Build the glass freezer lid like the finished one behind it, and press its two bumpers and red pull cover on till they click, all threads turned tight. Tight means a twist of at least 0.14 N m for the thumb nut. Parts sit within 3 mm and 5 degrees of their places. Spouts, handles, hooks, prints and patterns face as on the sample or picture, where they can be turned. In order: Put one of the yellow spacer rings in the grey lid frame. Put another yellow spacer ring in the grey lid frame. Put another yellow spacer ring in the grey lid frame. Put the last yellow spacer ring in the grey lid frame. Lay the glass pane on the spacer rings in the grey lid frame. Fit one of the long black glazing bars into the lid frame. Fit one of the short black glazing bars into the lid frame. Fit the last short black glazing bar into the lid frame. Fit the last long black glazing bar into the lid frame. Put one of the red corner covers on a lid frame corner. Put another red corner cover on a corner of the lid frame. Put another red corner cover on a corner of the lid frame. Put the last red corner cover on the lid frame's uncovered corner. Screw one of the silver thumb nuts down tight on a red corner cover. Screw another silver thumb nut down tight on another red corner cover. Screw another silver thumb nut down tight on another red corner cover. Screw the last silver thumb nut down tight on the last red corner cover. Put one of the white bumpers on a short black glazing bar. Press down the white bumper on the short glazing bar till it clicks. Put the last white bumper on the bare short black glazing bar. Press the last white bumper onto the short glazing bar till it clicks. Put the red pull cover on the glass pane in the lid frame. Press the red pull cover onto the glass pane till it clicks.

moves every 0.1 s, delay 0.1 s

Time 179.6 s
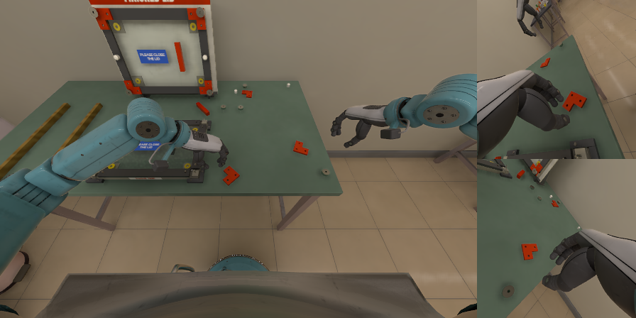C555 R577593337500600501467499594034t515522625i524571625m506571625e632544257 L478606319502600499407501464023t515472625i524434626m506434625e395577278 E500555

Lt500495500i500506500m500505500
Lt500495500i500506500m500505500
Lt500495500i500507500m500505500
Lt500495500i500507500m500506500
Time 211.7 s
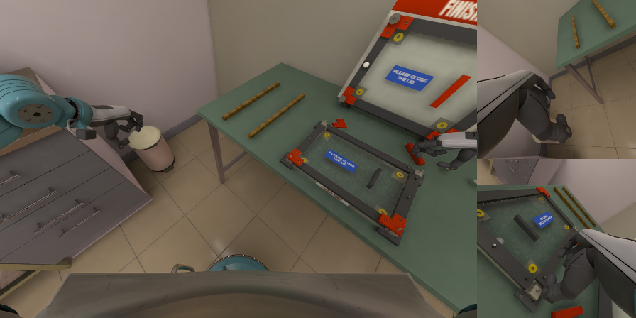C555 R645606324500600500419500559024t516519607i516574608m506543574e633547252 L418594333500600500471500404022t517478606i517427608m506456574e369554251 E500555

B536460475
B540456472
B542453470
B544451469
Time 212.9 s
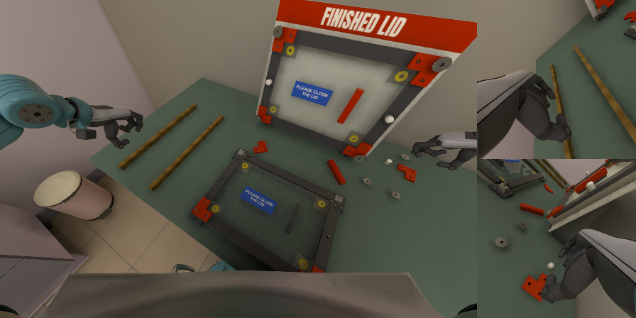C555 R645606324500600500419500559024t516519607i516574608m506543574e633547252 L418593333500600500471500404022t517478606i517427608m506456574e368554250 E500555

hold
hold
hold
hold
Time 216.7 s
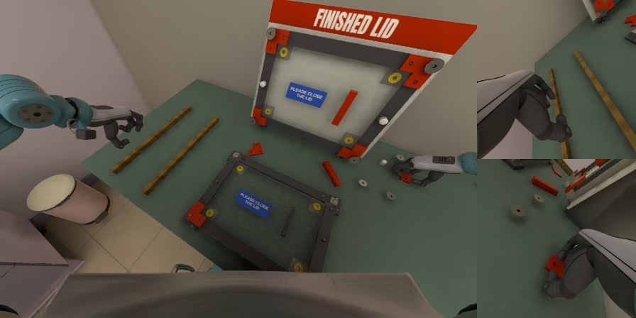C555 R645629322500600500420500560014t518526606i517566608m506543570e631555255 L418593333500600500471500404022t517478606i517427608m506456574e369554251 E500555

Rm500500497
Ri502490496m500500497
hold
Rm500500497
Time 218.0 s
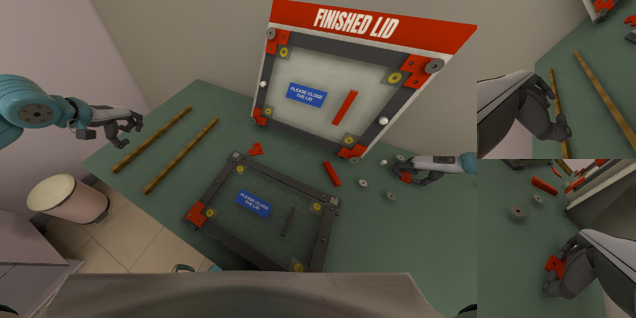C555 R645629322500600500420500560014t518526607i518566608m506544563e630560254 L418593333500600500471500404022t517478606i517427608m506456574e369554251 E500555

Re497511499
Re496512499
Re495513500
Re495513500
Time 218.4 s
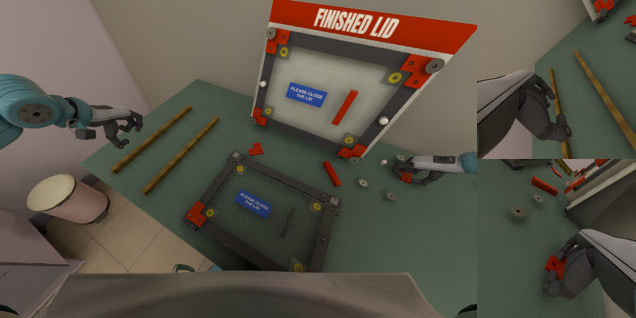C555 R645629322500600500420500560014t518526607i518566608m506544563e628565254 L418593333500600500471500404022t517478606i517427608m506456574e369554251 E500555

Re494513501
Re493514502
Re493513503
hold
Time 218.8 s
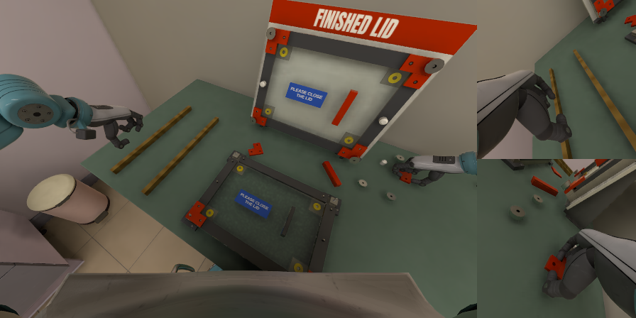C555 R645629322500600500420500560014t518526607i518566608m506544563e626570254 L418593333500600500471500404022t517478606i517427608m506456574e369554251 E500555

hold
R500500500
R500497500
R500492500
R500484500
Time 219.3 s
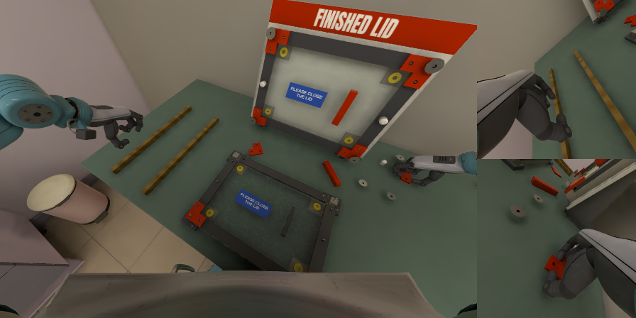C555 R645628321500600500420500560014t518526607i518566608m506544563e626570254 L418593333500600500471500404022t517478606i517427608m506456574e369554251 E500555

R500477500
R498465498500496500500
R495456492500492500500
R489460480500489500500
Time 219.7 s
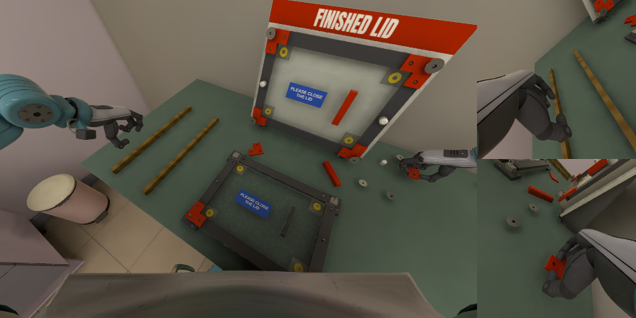C555 R644616321500600500418500557014t518526607i518566608m506544563e629565250 L418593333500600500471500404022t517478606i517427608m506456574e369554251 E500555

R481472468500486501500e509489467
R475486460500484501500e503503463
R473495456500484501500e497516463
R470500456500484501500e493521464
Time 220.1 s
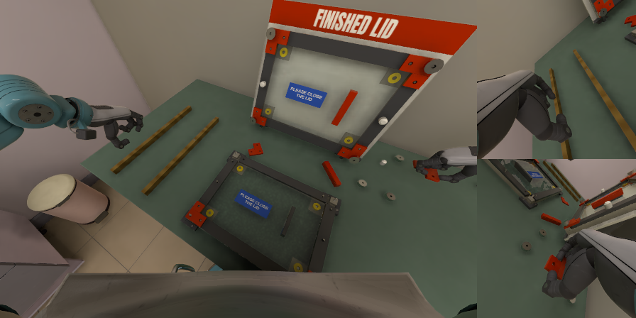C555 R636606307501600500408500539014t518526607i518566608m506544563e631566236 L418594333500600500471500404022t517478606i517427608m506456574e369554251 E500555

R465501459499484501500e492516466
R458501469499484500500e496504472
R451501482499484500500e499498483
R447501497499484501500e502495499
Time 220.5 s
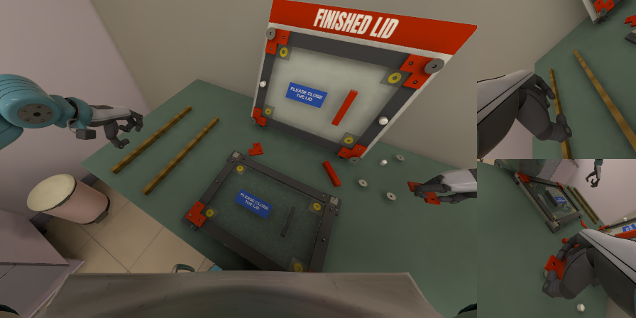C555 R621606292501600500401501517014t518526607i518566608m506544563e629568224 L418593333500600500471500404022t517478606i517427608m506456574e369554251 E500555

R447501509500484502500
R449501517500484502500
R451500520500485501500e508483534
R456500519500486501500e505484536
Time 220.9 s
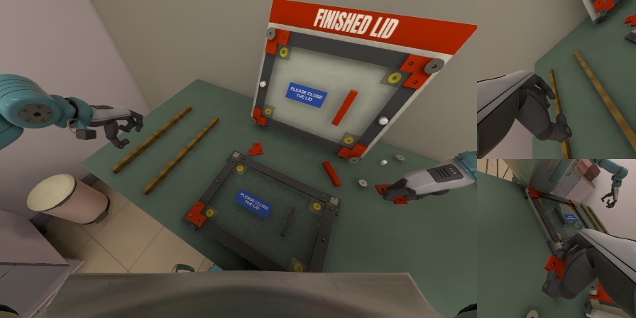C555 R599606295501600499400501493014t518526607i518566608m506544563e632563234 L418593333500600500471500404022t517478606i517427608m506456574e369554251 E500555

R463500517501488501500e501491533
R467500515501490501500e494509531
R464501516501489501500e485528535
R456501520500486501500
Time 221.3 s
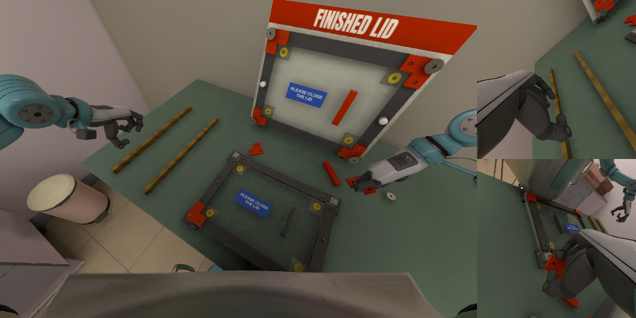C555 R583606302501600499403501476014t518526607i518566608m506544563e630566248 L418593333500600500471500404022t517478606i517427608m506456574e369554251 E500555

R450500522500485501500
R448499523501484501500
R449499522501484500500e466512550
R450499522500484500500e467500549
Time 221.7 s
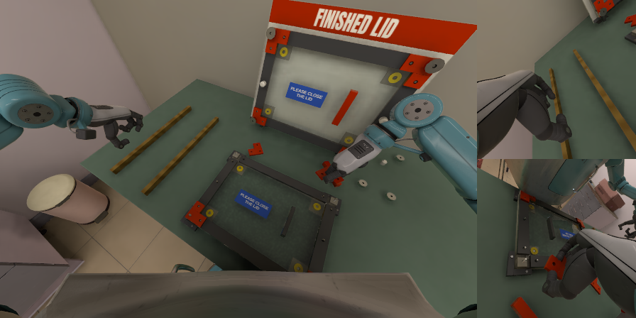C555 R562606310500600500411500454014t518526607i518566608m506544563e615577269 L418593333500600500471500404022t517478606i517427608m506456574e369554251 E500555

R450500522500484500500e466495547
R449500521501484501500e463492545
R450500521501485501500e459491542
R450500521501484501500e456487539
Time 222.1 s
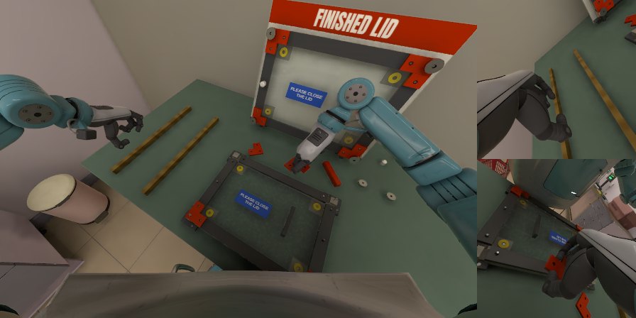C555 R541606319500600500424500435014t518526607i518566608m506544563e599574288 L418594333500600500471500404022t517478606i517427608m506456574e369554251 E500555

R450500522501484500500e450486536
R450499522501484500500e445485532
R449501521500485500500e443480528
R450502521500487500500e441474524
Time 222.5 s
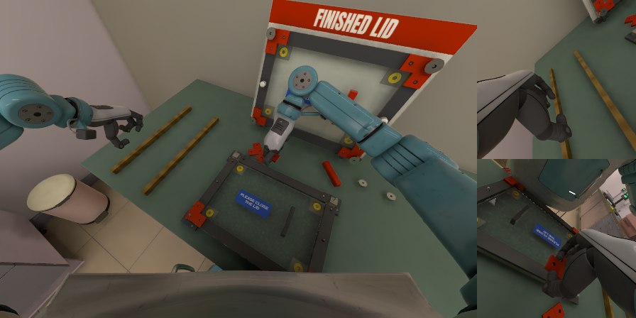C555 R522606327500600500439500421014t518526607i518566608m506544563e582569299 L418593333500600500471500404022t517478606i517427608m506456574e369554251 E500555

R456508519501491500500e446478515
R466516515e455490506
R479522509501499501500e469500501
R490523505
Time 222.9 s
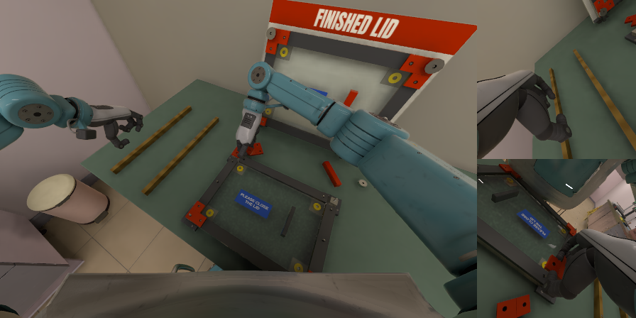C555 R504610334501600500451500413014t518526607i518566608m506544563e559561305 L418593333500600500471500404022t517478606i517427608m506456574e369554251 E500555

R497518502
hold
hold
R501500500
